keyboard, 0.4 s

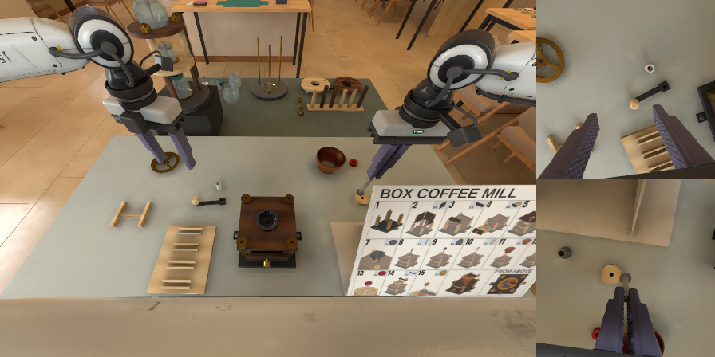R 269 378 290, 0 100 0, -100 0 1, 6. L -233 360 316, 0 100 0, 97 0 -25, 72. Base. Head 0 54. Camera 538, 0 81 58, 100 0 0

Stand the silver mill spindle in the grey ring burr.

R> a76 r39 s29 x6
